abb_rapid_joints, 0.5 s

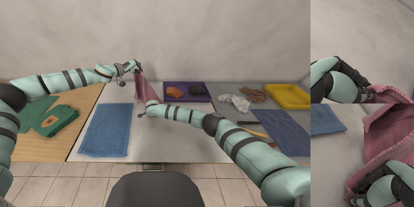R joints 62 13 -72 68 46 -72 89, 540 39 835, 0 0 -100, 99 16 0, 0, tips 12 30 106, 19 43 106, 3 42 106. L joints 79 57 -79 89 -1 -4 94, 637 87 1116, 49 -46 -74, -53 52 -67, 0, tips 13 -32 105, 18 -45 106, 3 -45 106. Torso joints 310. Base. Head 0 45. Camera 106 1 1437, 66 0 -75, 0 -100 0
T_ROB_R: MoveAbsJ [62.3,13.5,-72.2,67.7,45.8,-72.1,89.1], vmax, fine, tool0;
T_ROB_R: g_MoveTo 0.2;
T_ROB_R: Set_thumb [12.3,29.5,105.6];
T_ROB_R: Set_index [18.6,43.0,105.6];
T_ROB_R: Set_middle [2.6,41.7,106.1];
T_ROB_L: MoveAbsJ [78.8,57.3,-78.5,88.6,-1.1,-4.1,94.0], vmax, fine, tool0;
T_ROB_L: g_MoveTo 0.1;
T_ROB_L: Set_thumb [12.9,-32.1,104.8];
T_ROB_L: Set_index [17.8,-45.0,106.3];
T_ROB_L: Set_middle [3.0,-44.6,105.8];
Set_torso [310.4];
Set_base [0.0,0.0,0.0];
Set_head [-0.1,45.1];

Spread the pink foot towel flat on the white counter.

T_ROB_R: MoveAbsJ [63.0,14.5,-73.4,68.6,46.2,-71.0,89.4], vmax, fine, tool0;
T_ROB_R: g_MoveTo 0.0;
T_ROB_R: Set_thumb [19.4,73.5,77.7];
T_ROB_R: Set_index [15.2,15.5,88.7];
T_ROB_R: Set_middle [5.3,25.6,96.1];
T_ROB_L: MoveAbsJ [78.7,57.3,-78.4,88.7,-1.2,-4.1,93.9], vmax, fine, tool0;
T_ROB_L: g_MoveTo 0.0;
T_ROB_L: Set_thumb [19.2,-73.5,77.5];
T_ROB_L: Set_index [14.9,-15.4,88.9];
T_ROB_L: Set_middle [4.4,-30.3,96.9];
Set_base [0.1,0.1,0.0];
